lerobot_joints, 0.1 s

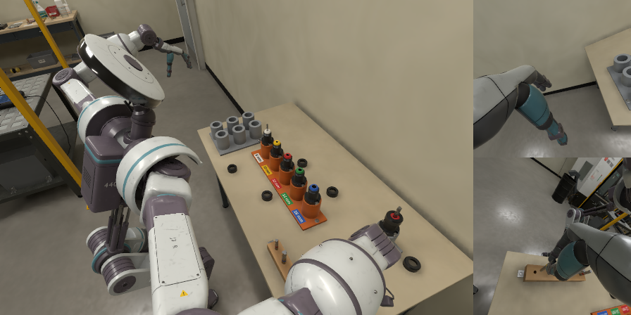R joints 89 120 -77 117 120 -98 -143, 225 -638 135, 0 0 -100, -73 68 -1, 0, tips 21 44 152, 25 69 155, 9 54 80. L joints 95 96 -46 110 89 -70 16, 603 587 330, 0 0 -100, -100 0 0, 119, tips 22 14 152, 30 -130 154, 6 -130 154. Torso joints 386. Camera -47 -740 916, 44 59 -68, 74 -66 -10
{"right_j1.pos": 88.7, "right_j2.pos": 119.6, "right_j3.pos": -77.5, "right_j4.pos": 116.5, "right_j5.pos": 119.9, "right_j6.pos": -98.0, "right_j7.pos": -142.6, "right_grip.pos": 0, "right_thumb_x.pos": 21.3, "right_thumb_y.pos": 43.9, "right_thumb_z.pos": 152.4, "right_index_x.pos": 24.7, "right_index_y.pos": 69.0, "right_index_z.pos": 154.5, "right_middle_x.pos": 8.9, "right_middle_y.pos": 53.9, "right_middle_z.pos": 80.2, "left_j1.pos": 94.7, "left_j2.pos": 96.2, "left_j3.pos": -46.5, "left_j4.pos": 109.8, "left_j5.pos": 88.6, "left_j6.pos": -69.8, "left_j7.pos": 16.3, "left_grip.pos": 100, "left_thumb_x.pos": 21.6, "left_thumb_y.pos": 13.5, "left_thumb_z.pos": 151.9, "left_index_x.pos": 29.9, "left_index_y.pos": -129.7, "left_index_z.pos": 153.6, "left_middle_x.pos": 5.8, "left_middle_y.pos": -130.2, "left_middle_z.pos": 154.5, "t1.pos": 386.3}

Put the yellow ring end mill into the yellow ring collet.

{"right_j1.pos": 89.7, "right_j2.pos": 119.8, "right_j3.pos": -72.2, "right_j4.pos": 117.1, "right_j5.pos": 125.9, "right_j6.pos": -100.5, "right_j7.pos": -133.9, "right_grip.pos": 0, "right_thumb_x.pos": 22.4, "right_thumb_y.pos": 52.1, "right_thumb_z.pos": 149.9, "right_index_x.pos": 26.5, "right_index_y.pos": 60.2, "right_index_z.pos": 151.5, "right_middle_x.pos": 8.9, "right_middle_y.pos": 54.9, "right_middle_z.pos": 78.7, "left_j1.pos": 94.8, "left_j2.pos": 96.1, "left_j3.pos": -46.4, "left_j4.pos": 109.8, "left_j5.pos": 88.6, "left_j6.pos": -70.0, "left_j7.pos": 16.3, "left_grip.pos": 100, "left_thumb_x.pos": 21.6, "left_thumb_y.pos": 13.5, "left_thumb_z.pos": 151.9, "left_index_x.pos": 29.9, "left_index_y.pos": -129.7, "left_index_z.pos": 153.6, "left_middle_x.pos": 5.8, "left_middle_y.pos": -130.2, "left_middle_z.pos": 154.5, "t1.pos": 385.4}
